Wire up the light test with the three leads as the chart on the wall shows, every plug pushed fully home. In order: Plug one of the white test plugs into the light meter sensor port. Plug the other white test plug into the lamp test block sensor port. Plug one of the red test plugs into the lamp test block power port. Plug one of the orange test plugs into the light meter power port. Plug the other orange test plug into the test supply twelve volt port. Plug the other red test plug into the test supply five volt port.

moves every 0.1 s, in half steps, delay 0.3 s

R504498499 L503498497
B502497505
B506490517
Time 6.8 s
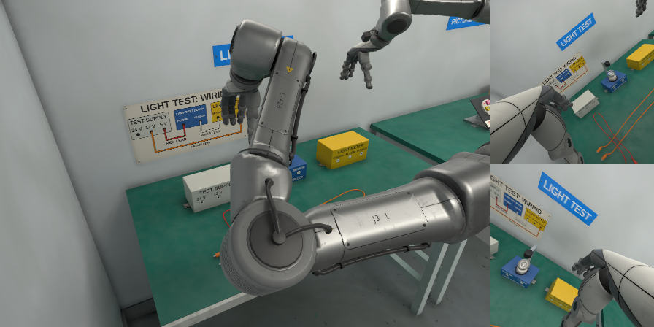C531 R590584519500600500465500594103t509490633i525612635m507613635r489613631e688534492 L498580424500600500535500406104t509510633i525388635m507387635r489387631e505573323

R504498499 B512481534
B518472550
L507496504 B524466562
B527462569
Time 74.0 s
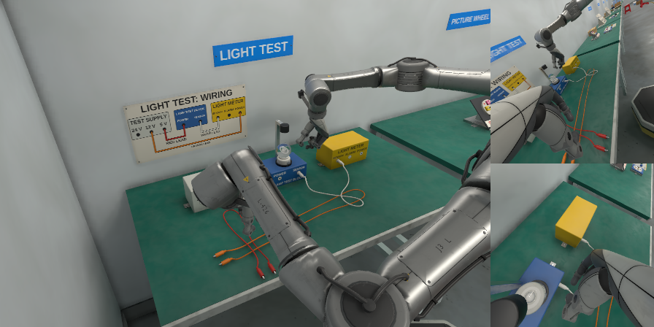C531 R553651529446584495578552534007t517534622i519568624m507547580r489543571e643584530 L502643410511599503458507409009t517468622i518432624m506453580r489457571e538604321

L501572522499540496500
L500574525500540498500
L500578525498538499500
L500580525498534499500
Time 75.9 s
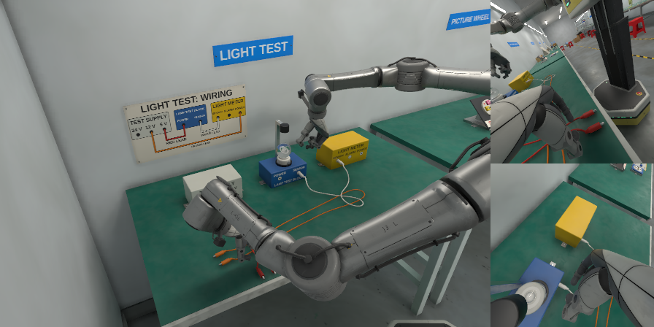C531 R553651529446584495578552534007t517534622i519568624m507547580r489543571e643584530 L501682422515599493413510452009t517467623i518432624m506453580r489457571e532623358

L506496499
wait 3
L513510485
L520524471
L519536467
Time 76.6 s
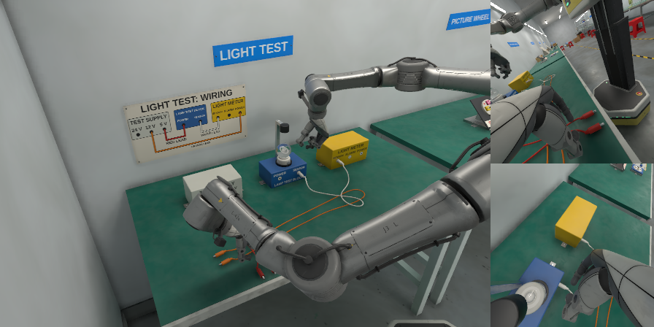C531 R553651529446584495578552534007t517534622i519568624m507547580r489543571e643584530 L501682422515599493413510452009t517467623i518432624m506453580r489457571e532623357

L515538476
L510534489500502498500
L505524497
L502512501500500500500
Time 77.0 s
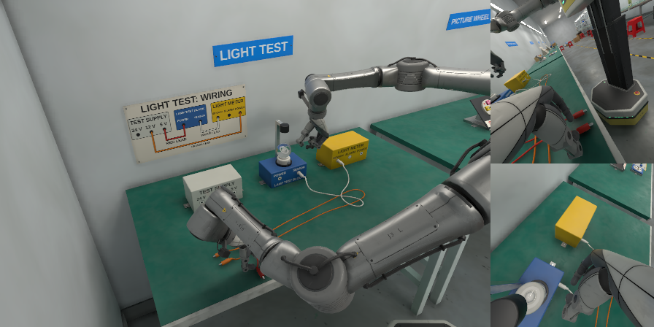C531 R553651528446584495578552534007t517534622i519568624m507547580r489543571e643584530 L504688416515599493413510452009t517467623i518432624m506453580r489457571e534626353

hold
hold
hold
Lt500499500i500502499
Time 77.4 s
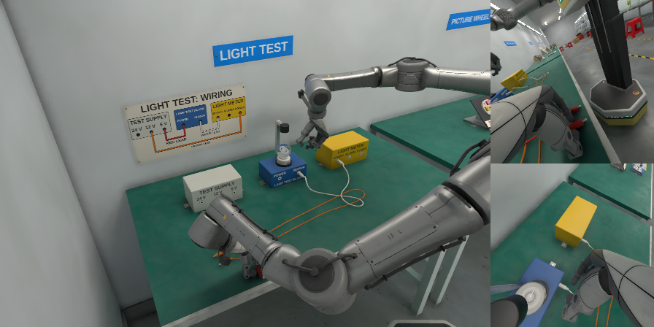C531 R553651529446584495578552534007t517534622i519568624m507547580r489543571e643584530 L504692416516598493413511453008t517467622i518432624m506453580r489457571e535628354

Lt501496501i501506500
Lt501496500
Lt501496500i501505500
Lt501495500i501506500
Li500501499
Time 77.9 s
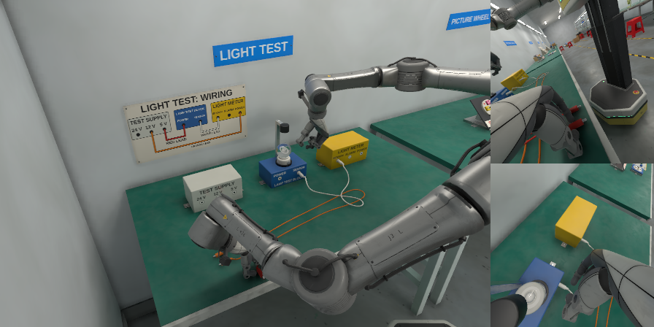C531 R553651529446584495578552534007t517534622i519568624m507547580r489543571e643584530 L504692416516598493413510453006t517466622i519435624m506453580r489457571e535628354

Lt500500501i500501499
Lt500492497i501510495m500500499r500499499
Lt501483493i503519490m500500496r500500497
Lt503476489i505523485r500500497
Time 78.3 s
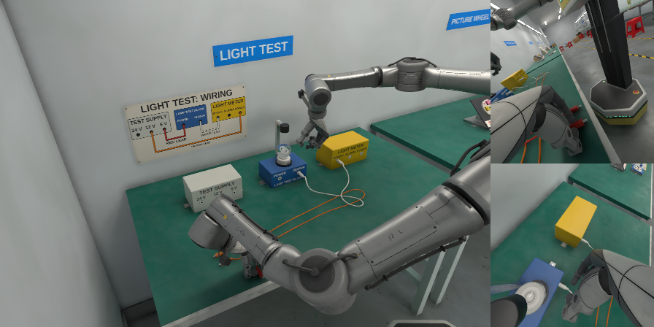C531 R553651529446584495578552534007t517534622i519568624m507547580r489543571e643584530 L504692416516598493413511453001t517463622i519437624m506453580r489457571e535628354

Lt502477489i504521486m500500497r500500497
Lt503476490i504521487m500500497r500500497
L504500499t502477490m500500497r500500497
Lt502477490m500500497r500499497
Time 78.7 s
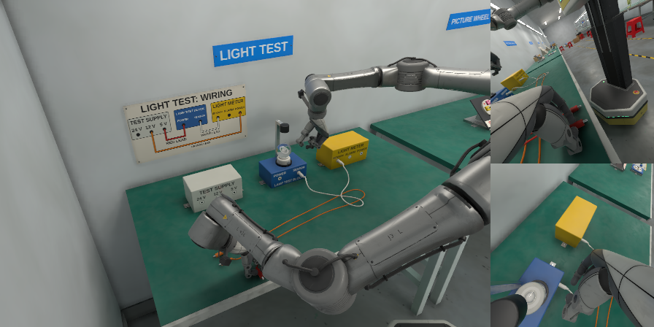C531 R553651529446584495578552534007t517534622i519568624m507547580r489543571e643584530 L504692416516598493413511453000t518462621i520441623m506453576r489457568e535628354

Lt502477490m500500497r500499497
Lt502477490m500500497r500499497
L504496499t502477490m500500497r500499497
L504476501t502477490m500499498
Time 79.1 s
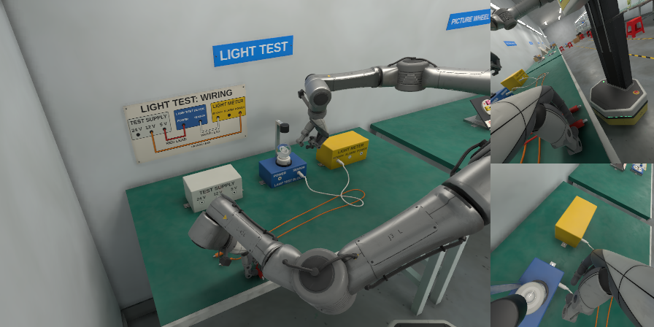C531 R553651529446584495578552534007t517534622i519568624m507547580r489543571e643584530 L504692416516598493413511453000t518461621i519441623m507453572r489456564e535628354

L507454504500494502500t502477490m500499498r500499498
L510446516499482504500t502477490m500499499r500498499e494482475
L517454527497470505500t502477490m500499499
L520468534495464505500t502477490
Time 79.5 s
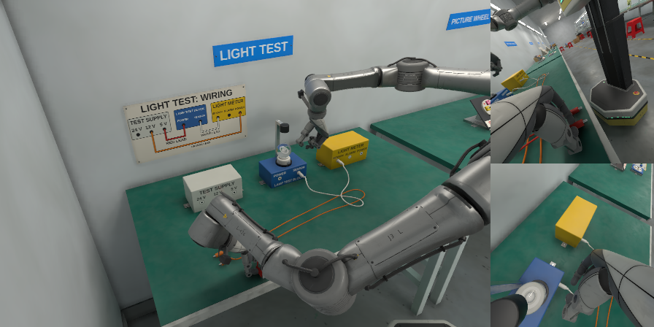C531 R552651529446584495579552534007t517534622i519568624m507547580r489543571e643584530 L504690416516598493413511453000t518461621i519441623m507452569r489455561e535627353

L521476538496462507500t502477489
L522482540497462507500t502477489
L521486538497462505500t502477489
L521490536495462505500t502477490
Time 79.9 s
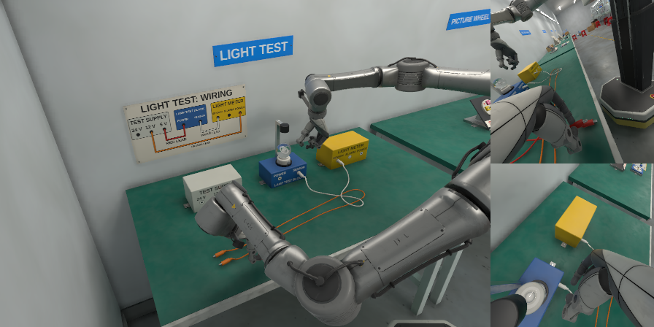C531 R553651529446584495578552534007t517534622i519568624m507547580r489543571e643584530 L507682422513599493424505435000t518461622i519441623m507451568r489453560e535625347

L520492534495460505500t502477490
L520494534495460505500t502477490
L518494535495462503500t502477489
L518494535493462504500t502477489
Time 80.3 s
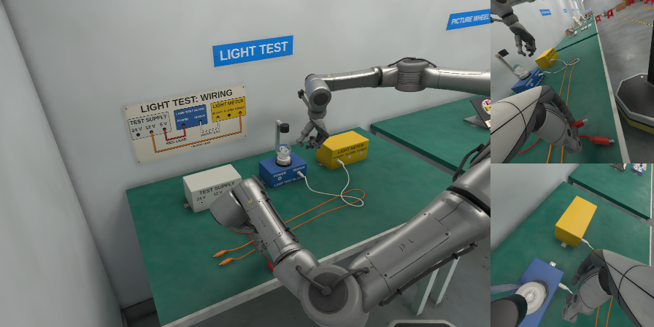C531 R553651529446584495578552534007t517534622i519568624m507547580r489543571e643584530 L511679430511599492444500417000t518461622i519441623m507451568r489453560e537626342

L518494533493462504500t502477489
L518496533493462504500t502477489
L518496533495462503500t502477489
L517496531495464503500t502477489
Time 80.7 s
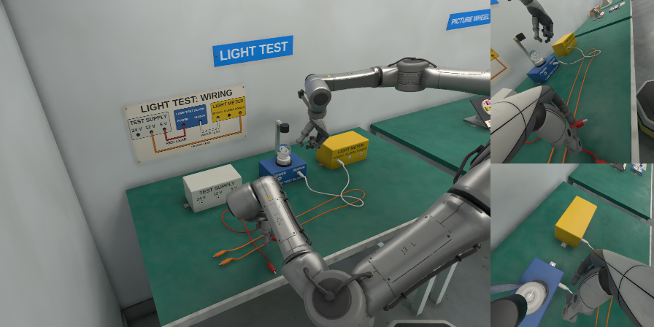C531 R553651529446584495578552534007t517534622i519568624m507547580r489543571e643584530 L514678437511599490470494405000t518461622i519440623m507451568r489453560e539628341

L517494529495464503500t502477489
L517494531492462502500t502477489
L517496531492462500500t502477489
L515496529492462500500t502477489
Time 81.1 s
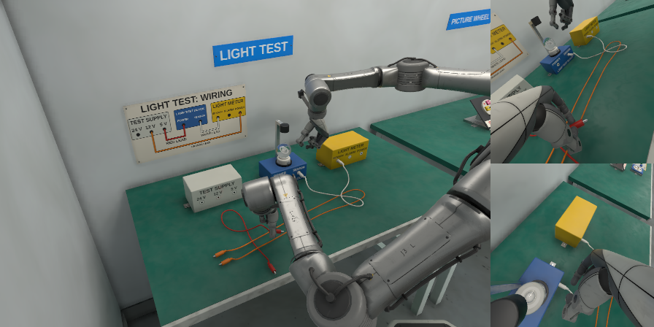C531 R553651529446584495578552534007t517534622i519568624m507547580r489543571e643584530 L517678443512599489496489401000t518461621i519440623m507451568r489453560e540632343

L515496529492462500500t502477489
L515496529492462500500t502477489
L515494529494464499500t502477489
L515496529493464497500t502477489
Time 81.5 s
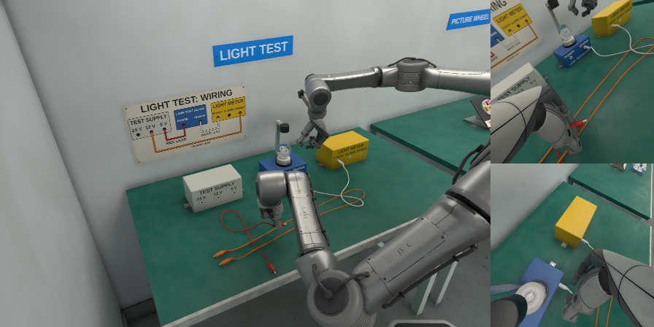C531 R553651529446584495578552534007t517534622i519568624m507547580r489543571e643584530 L520677449516598487523483404000t518461621i519440623m507451568r489453560e542636347

L515496529493462497500t502477489
L515496529491462498500t502477489
L515498529493462497500t502477489
L515498529493464497500t502477489
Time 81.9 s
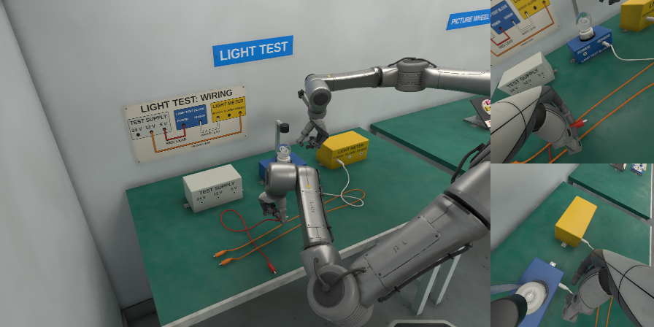C531 R553651529446584495578552534007t517534622i519568624m507547580r489543571e643584530 L523677455522597487547478415000t518461621i519440623m507451568r489453560e544641355

L515498527493464496500t502477489
L515498527493462496500t502477489
L515498529495462495500t501477489
L517498529495464495500t501477489
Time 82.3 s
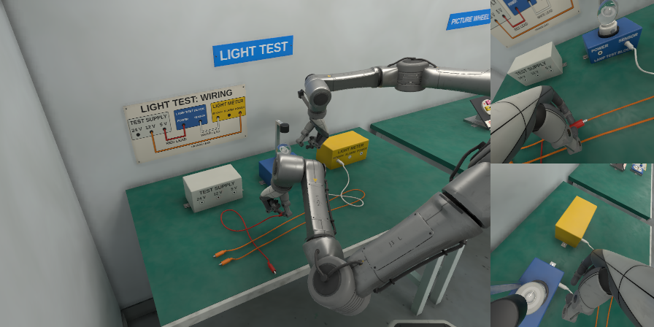C531 R553651529446584495578552534007t517534622i519568624m507547580r489543571e643584530 L526677461528595489568472432000t518461621i519440623m507451568r489453560e546645364

L517498529495464495500t501477489
L517498529496462493500t501477489
L517502529496462493500t501477489
L517502529497464495500t501477489
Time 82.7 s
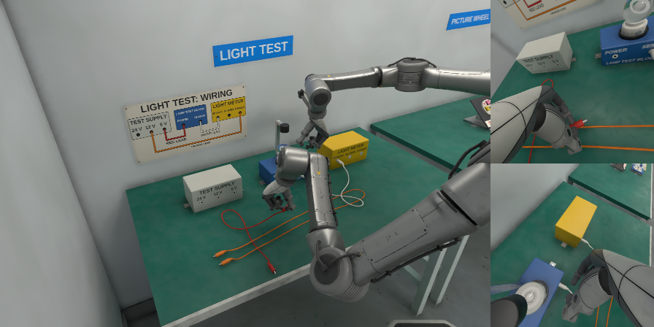C531 R553651529446584495578552534007t517534622i519568624m507547580r489543571e643584530 L529677468535594494582466454000t518461621i519440623m507451568r489453560e549648374

L517502531497464495500t501477489
L517502531496462493500t501477489
L517504531498462492500t501477489
L517506531499462494500t501477489
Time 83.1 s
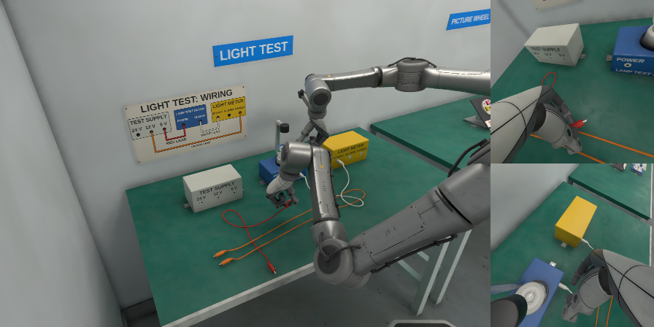C531 R553651529446584495578552534007t517534622i519568624m507547580r489543571e643584530 L532677474540592502589461478000t518461621i519440623m507451568r489453560e553651384

L519508530499462494500t501477489
L520508532501464494500t501477489
L520508534501464494500t501477489
L519510537501462494500t501477489
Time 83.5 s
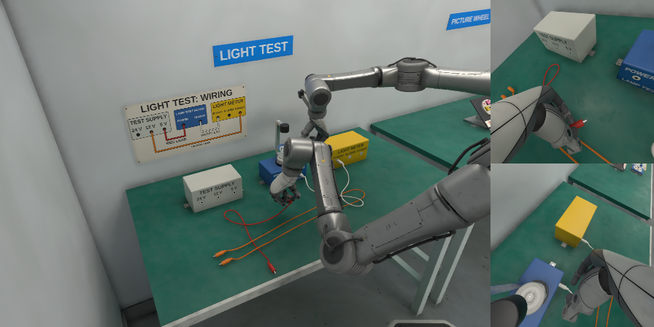C531 R553651529446584495578552534007t517534622i519568624m507547580r489543571e643584530 L535679481544589512590456504000t518461621i519440623m507451568r489453560e559653394

L518510541503462493500t501477489e516492541
L516512543503464493500t501477489e502484534
L512512544503466493500t501477489e496480534
L508512543503478495500t501477489e489478531
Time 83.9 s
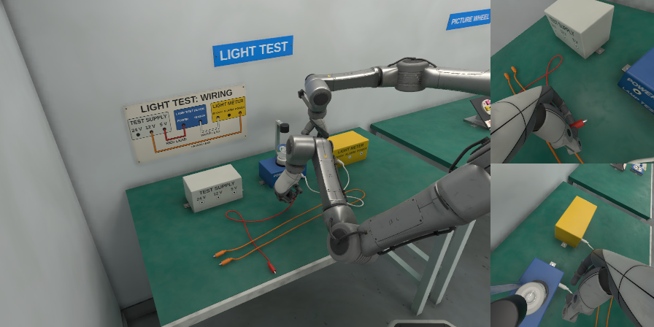C531 R553651529446584495578552534007t517534622i519568624m507547580r489543571e643584530 L539681489544587524583451527000t518461621i519440623m507451568r489453560e566654403

L504510534502490500500t501477489e489480525
L500502518t501477489
L501498506t501477489
Lt501477489
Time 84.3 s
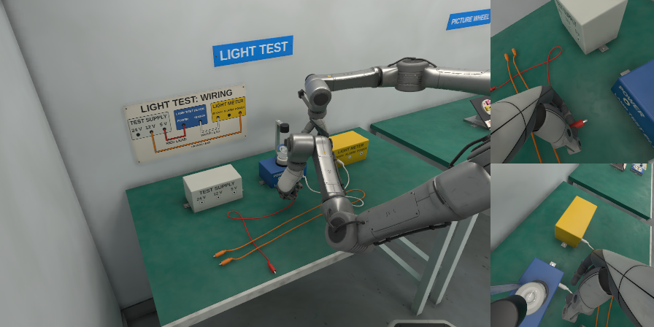C531 R553651529446584495578552534007t517534622i519568624m507547580r489543571e643584530 L541684499542584534574447541000t518461621i519440623m507451568r489453560e566651409

Lt501477489
Lt501477489
Lt501477489i504521488
Lt501477489
L501498498t501477488
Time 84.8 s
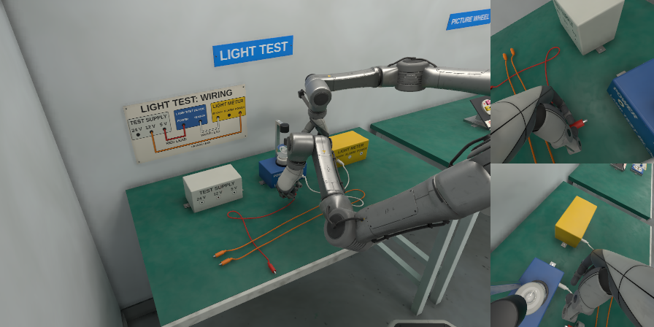C531 R553651529446584495578552534007t517534622i519568624m507547580r489543571e643584530 L541684500541585534574447542000t518461621i519440623m507451568r489453560e565650411

Lt501477489i504521487
Lt501477489
Lt501477489
Lt501476489
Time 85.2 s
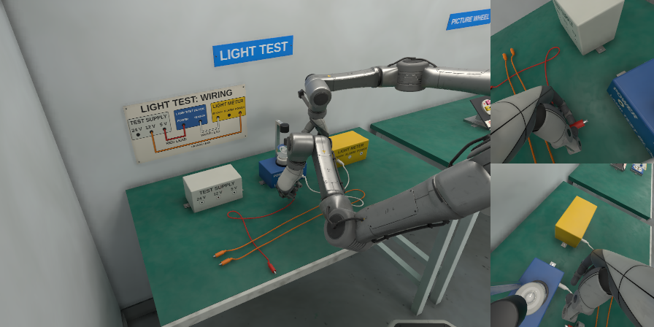C531 R553651529446584495578552533007t517534622i519568624m507547580r489543571e643584530 L541684500541585534574447542000t518461621i520440624m507451568r489453560e565650411

Lt501476489
Lt501476489
Lt501476489
Lt501476489
Lt501476488
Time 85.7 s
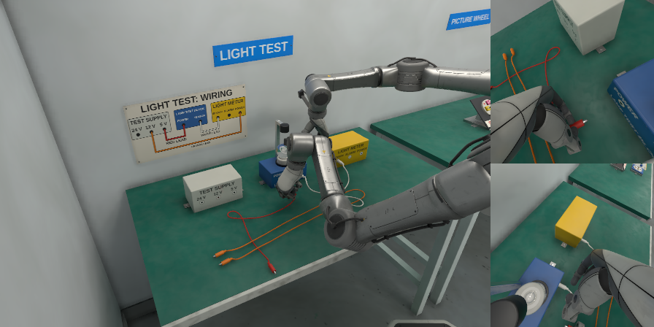C531 R553651529446584495578552534007t517534622i519568624m507547580r489543571e643584530 L541684500541585534574447542000t518461622i519440624m507451568r489453560e565650411

Lt501477488
Lt501477488
Lt501477489
Lt501476489
L496498507t501476489
L487498526t501476489e485476526
L483496541t501476488e475460535
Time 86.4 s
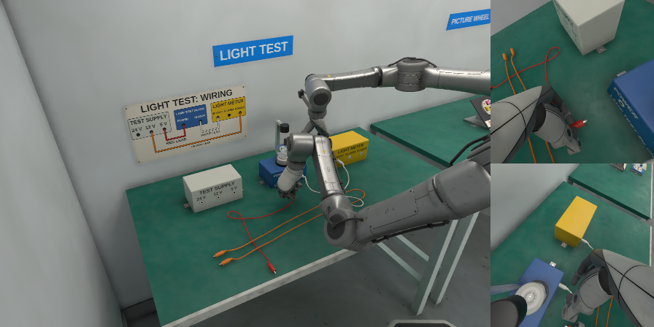C531 R553651529446584495578552534007t517534622i519568624m507547580r489543571e643584530 L541684500541585534574447542000t518461621i519440624m507451568r489453560e565650411

L479496544t501476488e476456536
R502498500 L479494544502498501500t500477488e485458540
L479494544t500477489e489460542
L484494537t500476489e488462536
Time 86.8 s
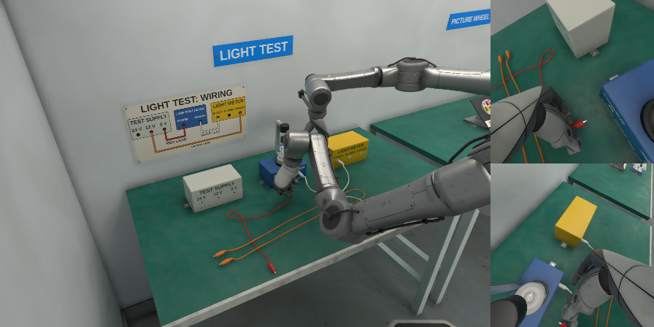C531 R553651529446584495578552534007t517534622i519568624m507547580r489543571e643584530 L538684506541585534574447542000t518461622i519440624m507451568r489453560e562646415

L489496523t500476489e487468524
L493498514t500476488e491476516
L494496512t500476488
L496498511t500476488
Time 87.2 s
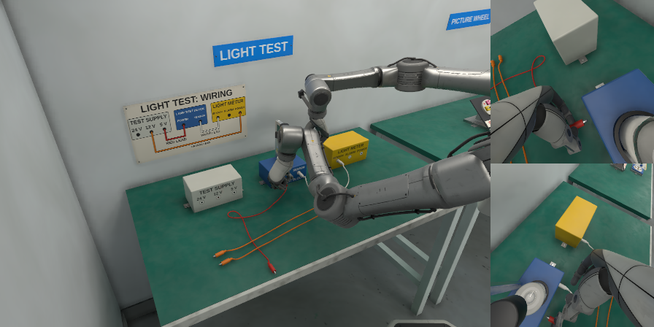C531 R553651529446584495578552534007t517534622i519568624m507547580r489543571e643584530 L534684515541584535574447542000t518461622i519440624m507451568r489453560e559638422

L495498513t500476488
L493498516t500476489
L491498516t500476489
L493498516t500476489
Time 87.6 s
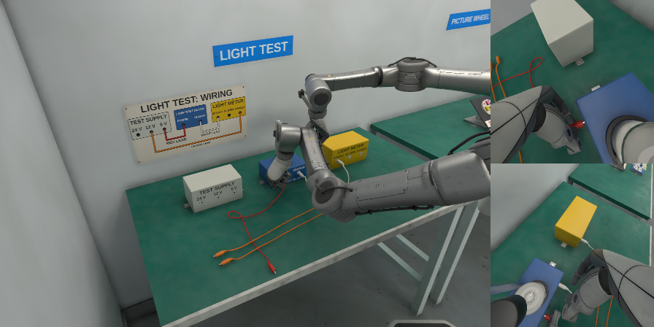C531 R553651529446584495578552534007t517534622i519568624m507547580r489543571e643584530 L533684517540584535574447542000t518461621i519440624m507451568r489453560e558635425

L496498511t500476488
Lt502477490i505522485
Lt502477490
Lt502477490
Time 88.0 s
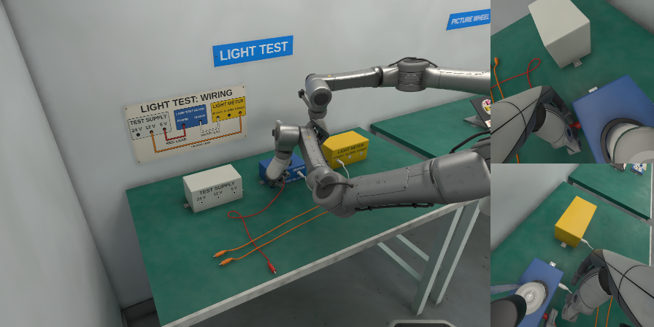C531 R553650528446584495578552534007t517534622i519568624m507547580r489543571e643584529 L532684519540584535574447542000t518461622i519441623m507451568r489453560e559633427

Lt502477490
Lt503477490
Lt503477490
Lt503477490
L499498506t501488496i502512494
L500498502t500499500i500501500
L502498500t500501500i500499500
hold
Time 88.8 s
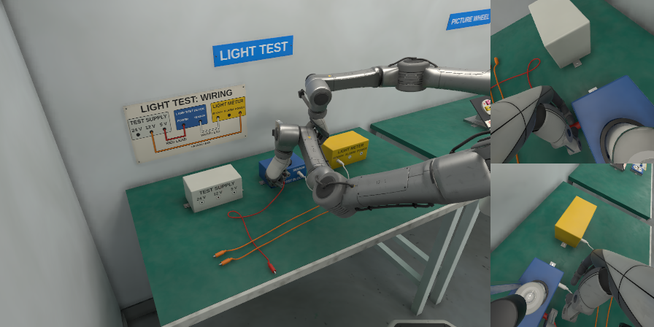C531 R553650528446584495578552534007t517534622i519568624m507547580r489543571e643584529 L532684519540584535574447542000t518461622i519441623m507451568r489453560e559633427

L503498497t500500499i500499499
L503496495t500501500
L500490492t499504500i499495500m500500501
L495480489t499505500i499492500m500501506r500502505
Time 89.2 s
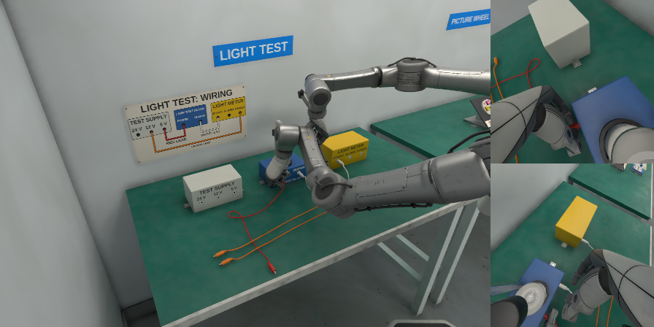C531 R553651529446584495578552533007t517534622i519568624m507547580r489543571e643584530 L531684519540584536574447542002t517464622i519439623m507451568r489453560e559633427

L488468482t499503500i499494500r500501505
L481456470i500498500m500500506r500501506
L465452457t500499501m500500506r500501505
L448454444i500500501m500500502r500502505
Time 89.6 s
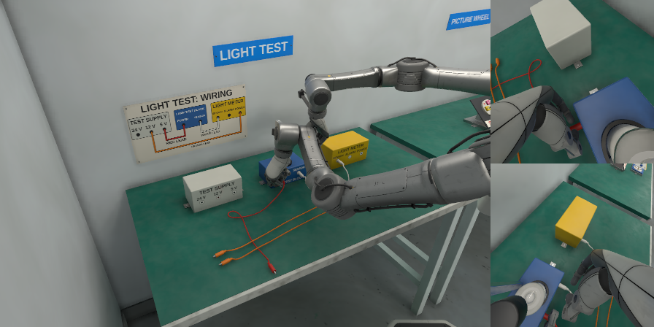C531 R553651529446584495578552534007t517534622i519568624m507547580r489543571e643584530 L531682518540584536574447542008t517467622i518434623m507452570r489454561e558633426

L434462437t500499500m500500502r500502504e458484459
L427472435m500500502e457482455
L425478435m500501503
L427478435m500500502
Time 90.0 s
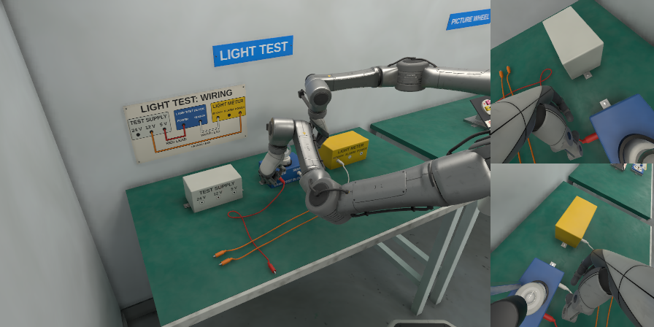C531 R553651529446584495578552534007t517534622i519568624m507547580r489543571e643584530 L524673510540584536574447542009t517467623i518431623m507452577r489456569e552633419

L435478439
L445480447m500500501
L461484464
L484492483
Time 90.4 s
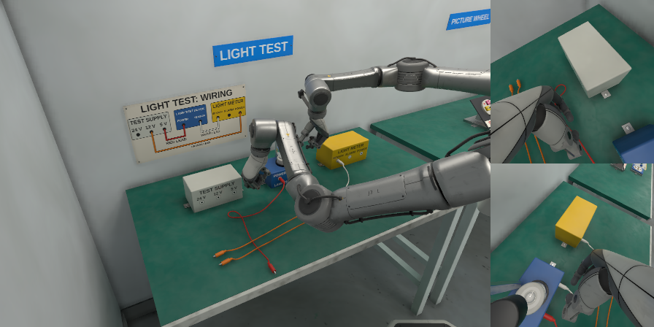C531 R553651529446584495578552534007t517534622i519568624m507547580r489543571e643584530 L508668497540584536574447542009t517467622i518431624m507453579r489457571e544630410

L499496496
hold
hold
hold
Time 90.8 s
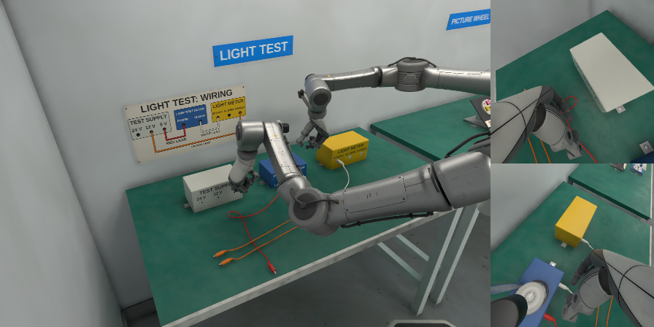C531 R553651529446584495578552534007t517534622i519568624m507547580r489543571e643584530 L499666489540584536574447542009t517467622i518431624m507453580r489457571e540628405

hold
L504498501
hold
hold
hold
